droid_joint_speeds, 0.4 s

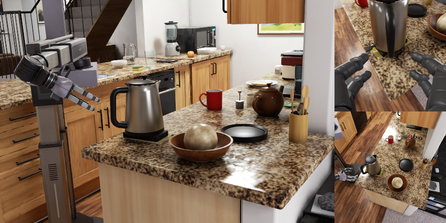R joints 98 168 172 53 -109 -14, 133 -759 1096, 79 21 -57, 26 -96 0, 74, tips 18 -45 147, 18 45 146, -18 45 147, -18 -45 147. Torso joints 907. Camera 201 -2191 1405, 15 96 -25, 99 -16 -4

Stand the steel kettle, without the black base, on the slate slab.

done
